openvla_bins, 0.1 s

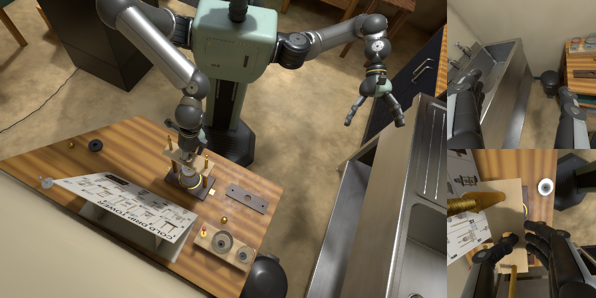R -112 12 893, -9 45 89, 47 -77 43, 9, tips 0 -14 145, 23 13 147, 0 13 146, -23 13 146. L 490 -89 836, -5 100 2, -92 -5 38, 126, tips 0 76 145, 23 -74 147, 0 -74 147, -23 -74 147. Base. Camera 1039, 9 -46 -89

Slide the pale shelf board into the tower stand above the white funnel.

127 133 137 128 128 128 0 128 128 128 128 128 128 128 128 128 128 128 128 128 128 128 128 128 128 255 128 128 128 128 128 128 128 128 128 128 128 128 128 128 128
